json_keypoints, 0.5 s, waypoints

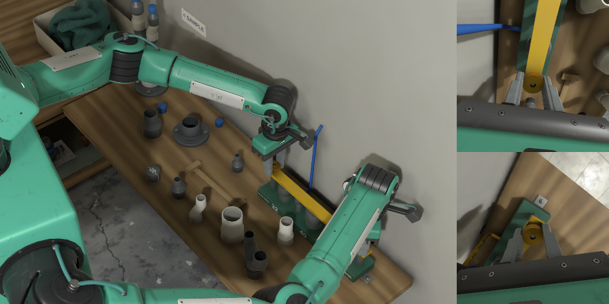R 754 -133 864, 0 1 -100, -59 -81 -1, 30. L 696 166 864, 0 -1 -100, -98 -21 0, 29. Base. Camera 49 -854 2190, 31 61 -73, 89 -46 -1
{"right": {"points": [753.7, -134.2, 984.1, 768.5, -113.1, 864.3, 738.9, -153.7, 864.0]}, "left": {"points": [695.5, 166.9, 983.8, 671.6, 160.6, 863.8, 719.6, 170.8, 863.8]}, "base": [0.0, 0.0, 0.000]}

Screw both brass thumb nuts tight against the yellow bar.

{"right": {"points": [754.9, -133.1, 983.8, 764.5, -133.4, 863.7, 744.7, -130.5, 863.8]}, "left": {"points": [694.8, 166.5, 983.6, 688.9, 173.2, 863.5, 702.0, 157.6, 863.7]}, "base": [0.0, -0.1, 0.000]}
